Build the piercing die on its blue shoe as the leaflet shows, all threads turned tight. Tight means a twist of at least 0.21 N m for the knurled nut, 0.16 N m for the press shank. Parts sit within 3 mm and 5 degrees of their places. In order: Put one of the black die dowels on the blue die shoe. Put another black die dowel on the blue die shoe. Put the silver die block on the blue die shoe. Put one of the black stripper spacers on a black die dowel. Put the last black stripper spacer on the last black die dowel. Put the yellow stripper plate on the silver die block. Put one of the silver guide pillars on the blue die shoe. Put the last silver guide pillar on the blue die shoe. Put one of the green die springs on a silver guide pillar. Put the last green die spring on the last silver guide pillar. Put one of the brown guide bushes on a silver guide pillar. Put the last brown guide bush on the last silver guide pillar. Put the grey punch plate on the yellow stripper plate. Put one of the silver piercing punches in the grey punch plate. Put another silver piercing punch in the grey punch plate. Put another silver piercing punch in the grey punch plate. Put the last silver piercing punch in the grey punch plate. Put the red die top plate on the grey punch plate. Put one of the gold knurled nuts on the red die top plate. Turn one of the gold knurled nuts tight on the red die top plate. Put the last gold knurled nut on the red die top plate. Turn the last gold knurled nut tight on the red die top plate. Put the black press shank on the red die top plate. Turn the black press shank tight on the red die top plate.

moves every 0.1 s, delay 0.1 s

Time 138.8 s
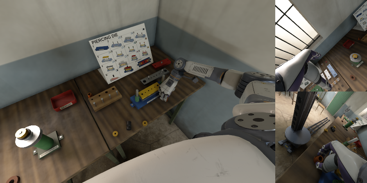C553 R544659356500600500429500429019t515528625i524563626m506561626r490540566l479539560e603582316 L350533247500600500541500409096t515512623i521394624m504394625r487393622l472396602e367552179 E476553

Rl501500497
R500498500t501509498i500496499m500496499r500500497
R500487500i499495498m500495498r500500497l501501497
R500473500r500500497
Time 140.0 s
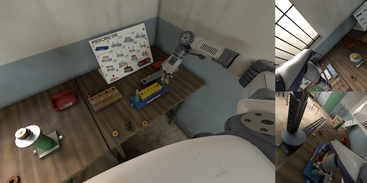C553 R542626368500600500424500436016t515530624i524562625m506561625r490541557l478541552e604573319 L350533247500600500541500409096t515512623i521394624m504394625r487393622l472396602e367552179 E476553

R493492534500507500500
R495505522500505500500r500502499
R498509510
hold
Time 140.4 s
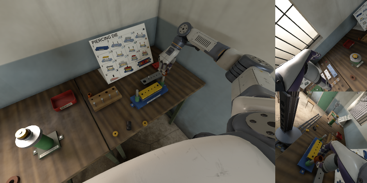C553 R539624380500600499418499443016t515530624i524562625m506561625r490543556l478542551e595574326 L350533247500600500541500409096t515512623i521394624m504394625r487393622l472396602e368552179 E476553

hold
hold
R500501499
R499501499498500499500
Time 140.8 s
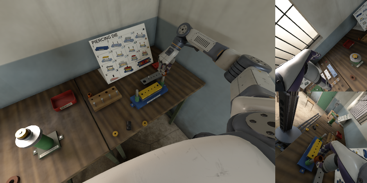C553 R539624380500600499418499443016t515530624i524562625m506561625r490543556l478542551e594574326 L350533247500600500541500409096t515512623i521394624m504394625r487393622l472396602e367552179 E476553

R499502499497500499500
R499504500498500499500
R500506500
R500506500
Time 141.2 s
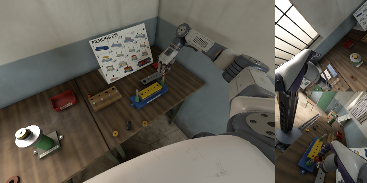C553 R539625380501600497418499443016t515530624i524562625m506561625r490543556l478542551e593575327 L350533247500600500541500409096t515512623i521394624m504394625r487393622l472396602e367552179 E476553

R500506500
R500506500
R500506500
hold
